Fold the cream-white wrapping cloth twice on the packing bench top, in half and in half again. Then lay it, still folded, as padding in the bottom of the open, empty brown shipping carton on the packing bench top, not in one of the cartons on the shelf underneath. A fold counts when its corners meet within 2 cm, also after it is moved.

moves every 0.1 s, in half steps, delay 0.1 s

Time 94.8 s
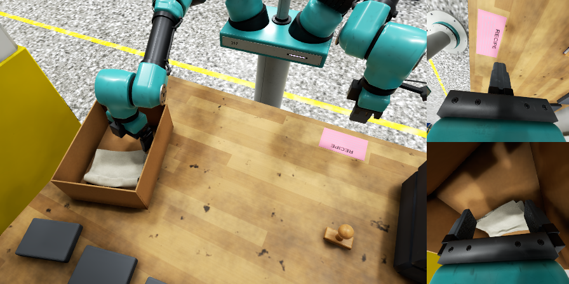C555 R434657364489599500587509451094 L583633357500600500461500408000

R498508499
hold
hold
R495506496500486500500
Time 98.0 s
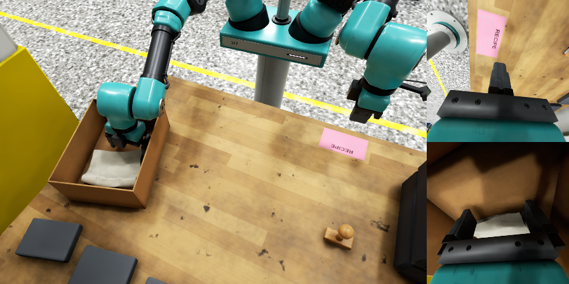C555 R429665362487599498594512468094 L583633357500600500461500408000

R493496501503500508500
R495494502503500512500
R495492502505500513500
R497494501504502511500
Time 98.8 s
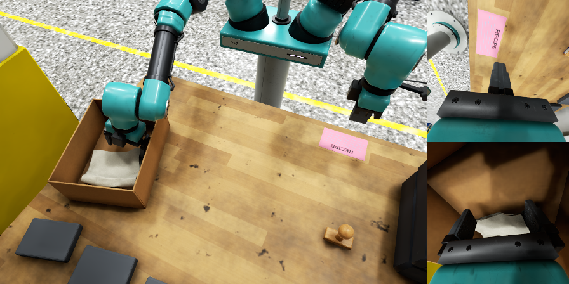C555 R428663363477597501592522468094 L583633357500600500461500408000

R497490501505500518500
R497490501506500521500
R497492501505502518500
R497496501502502510500
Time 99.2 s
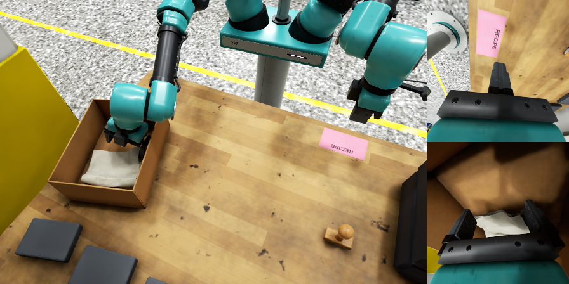C555 R427662363466594504589533469094 L583633357500600500461500408000

R500498500500500504500
hold
R500500500
hold
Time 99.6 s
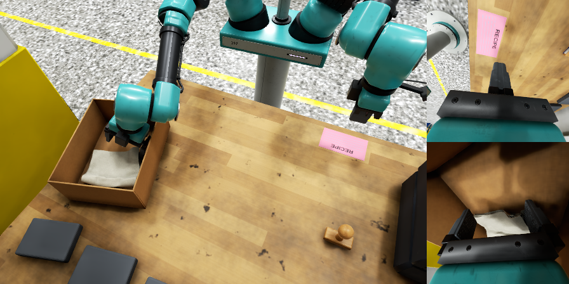C555 R427661363463593505588537469094 L583633357500600500461500408000

hold
hold
R505506498495500487500
R511512496493498474500
R514514498490496466500
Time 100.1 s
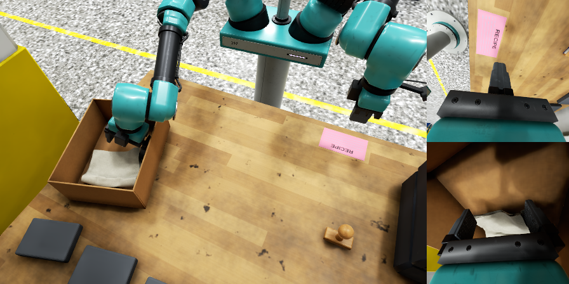C555 R428662363469595503590530468094 L583633357500600500461500408000

R519512498489498463500
R517504497491498469500
R516494499496498476500
R507482504499502484500
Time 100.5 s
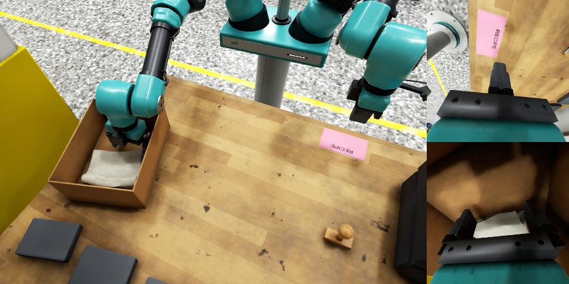C555 R431664362492600496595506469094 L583633357500600500461500408000

R502478505498504490500
R500484504
hold
hold
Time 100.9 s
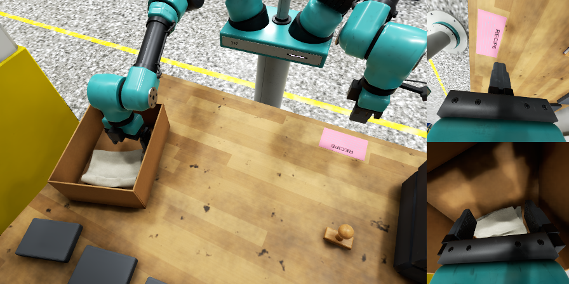C555 R432660363499600495594500467094 L583633357500600500461500408000

R498496495498514499487
R498494490495530497474
R499492488495536497500
R501490489495536497475
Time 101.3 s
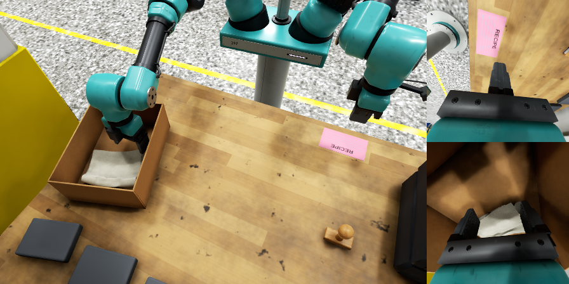C555 R432659362499600493589497454075 L583633357500600500461500408000

R501492489495536497500
R500492491495536497481
R501494489495536497500
R503494490495536496490
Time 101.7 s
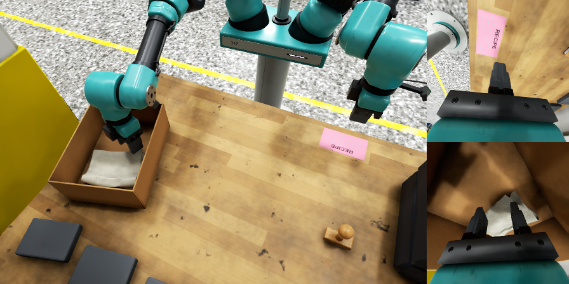C555 R432657360499599489573494432043 L583633357500600500461500408000

R504498493496534494500
R504500497497534492493
R504500497498534490500
R502498496498534490493
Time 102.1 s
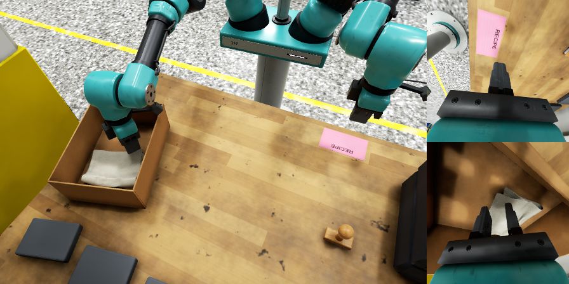C555 R433657358501599487552488416029 L583633357500600500461500408000

R504500495498534490500
R504500497498536490493
R504500495498536490500
R504500495498534490494
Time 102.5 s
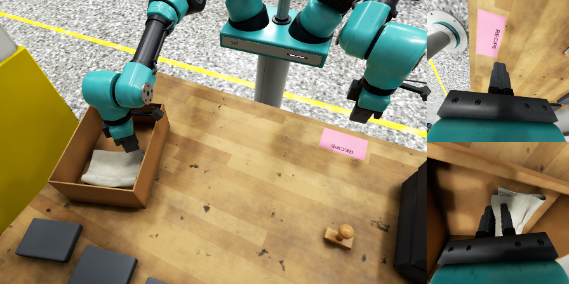C555 R433657358505599485527484405015 L583633357500600500461500408000

R504502495498534490500
R504502497498534490493
R504500497496534489500
R502500496497534488500
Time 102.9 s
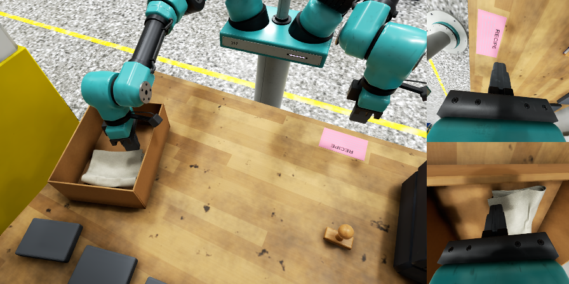C555 R434657357508598482501482402000 L583633357500600500461500408000

R503502495500532487500
R504504495502532483500
R504504495502530479500
R501506494502528479500
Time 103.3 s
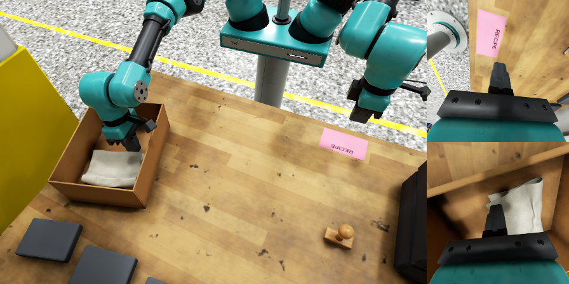C555 R435657356514597479475483405000 L583633357500600500461500408000

R502508492502528479500
R501508494502530479500
R500506496500530478500
R501506494500528478500
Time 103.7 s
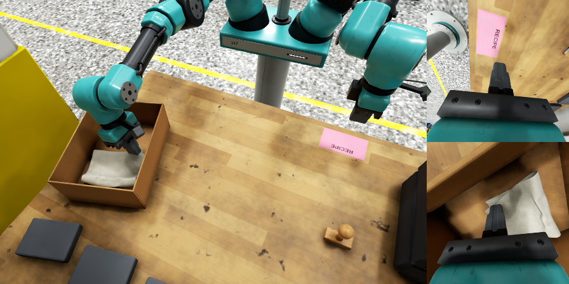C555 R435659354525594476452490413000 L583633357500600500461500408000

R501506494502528479500
R501508494502526479500
R497502496500516487500
R501504498500506496500
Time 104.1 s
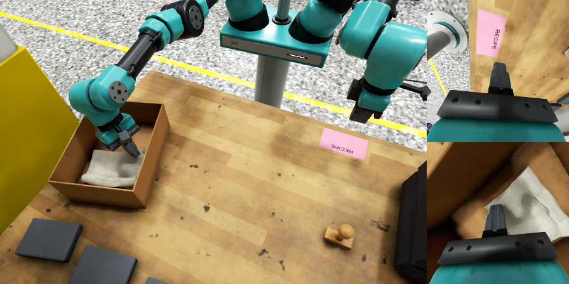C555 R435660353534589470435499424000 L583633357500600500461500408000

hold
R500500500
R498500499500502500500
R491502496497512496500
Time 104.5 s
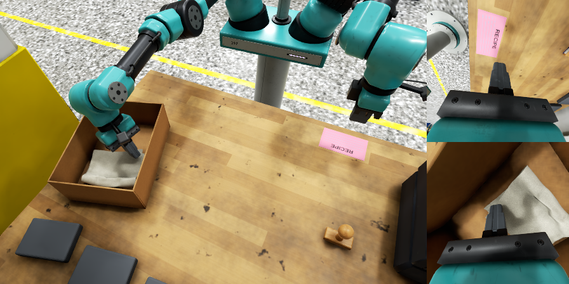C555 R435660353534589470434500425000 L583633357500600500461500408000

R486504491494520495500
R482506491494522495500
R486510493495520496500
R489514495497514496500
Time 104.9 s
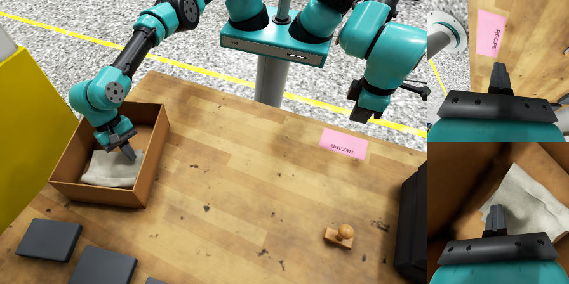C555 R433662351533587462424500435000 L583633357500600500461500408000

R492510498498506499500
hold
hold
hold
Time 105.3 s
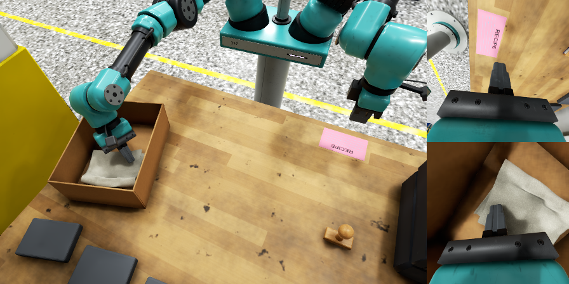C555 R431663351532586460421500438000 L583633357500600500461500408000

R499500497500502500500
R500502496500504500500
R500502496500506500500
R499502493500508500500
R498502490500510500500
